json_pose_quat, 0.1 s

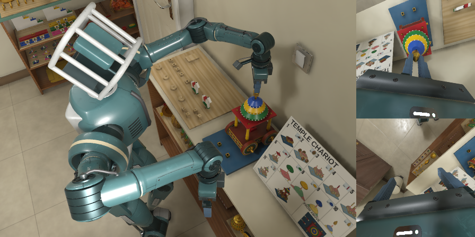R 392 -277 345, 0 0 -100, 0 100 0, 110. L 553 189 340, 0 0 -100, -5 100 0, 14. Base. Camera 432 -731 1238, -14 64 -76, 99 11 -9
{"right": {"position": [0.392, -0.277, 0.345], "rotation": [0.000, 0.000, -1.000, 0.000], "gripper": 0.110}, "left": {"position": [0.553, 0.189, 0.340], "rotation": [0.000, 0.025, -1.000, 0.000], "gripper": 0.014}, "base": [0.000, 0.000, 0.000]}

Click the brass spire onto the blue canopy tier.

{"left": {"position": [0.553, 0.190, 0.338], "rotation": [-0.002, 0.025, -1.000, 0.000], "gripper": 0.000}}
